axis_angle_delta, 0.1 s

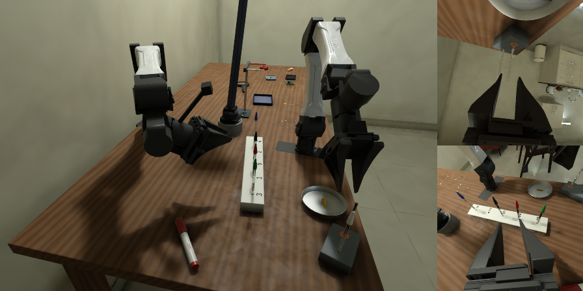R 343 95 171, -50 68 -55, 80 59 1, 36. L 393 391 123, 80 21 -56, -25 97 0, 32. Camera 882 276 483, -80 -30 -52, -34 94 -1

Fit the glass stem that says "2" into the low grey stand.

left position: -1.4 -0.2 0.8; rotation: 0.33 -0.90 0.29 0.3
